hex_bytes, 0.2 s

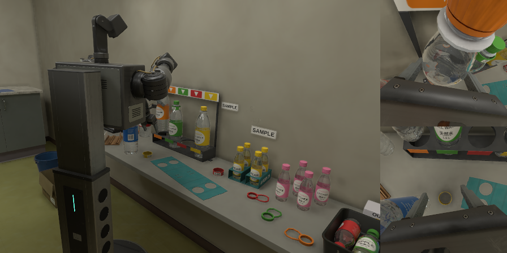R -231 454 1529, 22 88 43, 89 0 -45, 80. L -194 330 1788, 70 68 23, 32 -1 -95, 93. Base. Camera 629, 1 27 96, 100 -4 0

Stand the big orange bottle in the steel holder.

60F7AC9CB9458245CC45680781A868800800800488800800800
